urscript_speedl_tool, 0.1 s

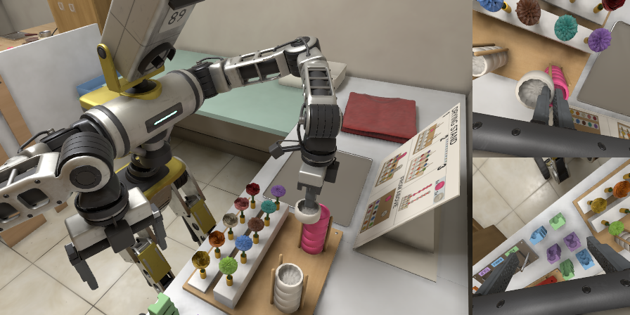R -199 442 313, 0 100 0, 80 0 60, 110. L 148 507 507, 0 100 1, 40 -1 92, 8. Base. Camera 1489, -2 60 80, 100 4 0

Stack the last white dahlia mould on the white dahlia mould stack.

speedl(in_tool([0.000, 0.000, 0.000, 0.00, 0.00, 0.00]), a=5) # right
rq_move(0) # right
speedl(in_tool([-0.008, -0.232, 0.003, -0.05, -0.04, 0.19]), a=5) # left
rq_move(244) # left
set_base([0.000, 0.000, 0.00])
